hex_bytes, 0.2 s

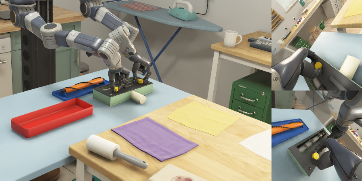R -41 703 1705, 0 100 1, 41 -1 91, 18, tips 15 29 124, 23 63 125, 7 63 125, -10 42 56, -22 42 51. L 72 702 1819, 1 100 0, -94 1 -33, 18, tips 15 -29 124, 24 -62 125, 6 -62 125, -10 -43 56, -22 -42 51. Base. Camera 768, 3 38 92, 100 -7 0

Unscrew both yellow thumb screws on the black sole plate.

80180A7FF7FD808840F6B7FB7B281980981A80280381D80380080080080080080080B7FD7FF7F2804827F737EF84B81A8047DA8038097D9812800800800800800800800800800
